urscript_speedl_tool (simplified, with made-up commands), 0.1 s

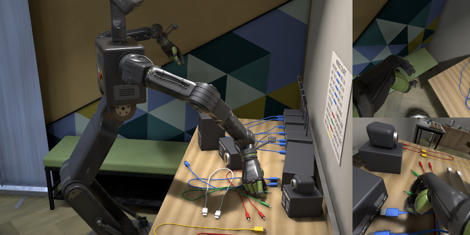R 327 799 1323, 40 91 -13, -27 -2 -96, 11, tips 18 28 106, 18 66 108, 6 44 74, -10 41 66, -21 39 59. L 21 502 2216, 42 83 -36, -34 -22 -91, 20, tips 15 -29 124, 23 -64 126, 7 -64 125, -10 -40 66, -21 -39 60. Base. Camera 794, 0 35 94, 100 0 0

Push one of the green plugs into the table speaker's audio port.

right: speedl(in_tool([0.005, -0.002, -0.004, 0.00, 0.00, 0.00]), a=5)
right: rq_move(239)
right: set_thumb([0.023, 0.029, -0.005])
right: set_index([0.001, -0.025, -0.003])
right: set_middle([0.000, 0.000, 0.000])
right: set_ring([0.000, 0.000, 0.000])
right: set_little([0.000, 0.000, 0.000])
left: speedl(in_tool([0.000, 0.000, 0.000, 0.00, 0.00, 0.00]), a=5)
left: rq_move(202)
left: set_thumb([0.000, 0.000, 0.000])
left: set_index([0.000, 0.000, 0.000])
left: set_middle([0.000, 0.000, 0.000])
left: set_ring([0.000, 0.000, 0.000])
left: set_little([0.000, 0.000, 0.000])
set_base([0.000, 0.000, 0.00])
